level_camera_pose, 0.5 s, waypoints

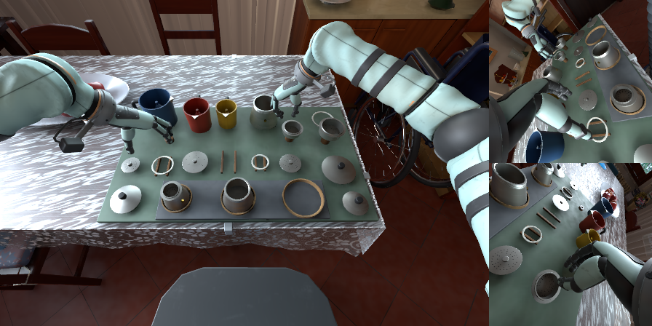R 121 431 426, 23 97 -3, -95 23 19, 21, tips 13 22 105, 18 56 105, 3 56 105. L -216 387 286, -9 100 -1, -89 -9 -44, 72, tips 12 3 105, 18 -82 106, 3 -81 105. Head 0 49. Camera 1319, 0 85 52, 100 0 0
R530608356523597497405523519021t500500500i500500500m500500500 L446597322491600499411491456072t500500500i500500500m500500500 E500500

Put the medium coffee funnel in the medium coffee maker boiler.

R530613357532595497406532508022 L439600329499600500413500450077t500502500i500498500m500497500
